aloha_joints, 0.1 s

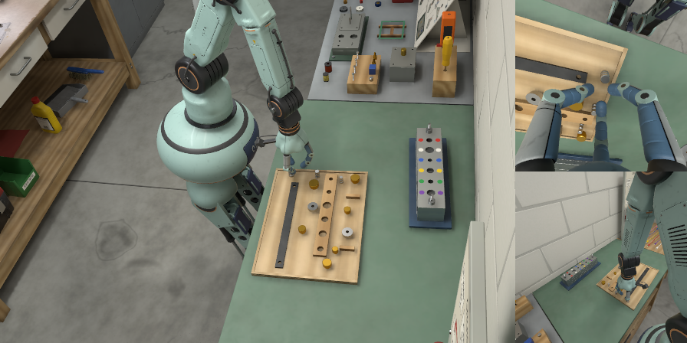R joints 25 21 142 9 13 -111, 267 -130 59, 0 0 -100, 23 97 0, 25, tips 0 -21 146, 17 10 146, -17 10 146. Torso joints 318. Base. Camera 614 -1221 1270, -27 63 -72, 96 23 -16
[0.443, 0.370, 2.486, 0.155, 0.225, -1.929, 0.17, 0.000, -0.021, 0.146, 0.017, 0.010, 0.146, -0.017, 0.010, 0.146, 0.318, 0.000, 0.000, 0.000]

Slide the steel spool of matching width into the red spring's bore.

[0.465, 0.362, 2.530, 0.152, 0.194, -1.970, 0.17, 0.000, -0.021, 0.146, 0.017, 0.010, 0.146, -0.017, 0.010, 0.146, 0.318, 0.000, 0.000, 0.000]
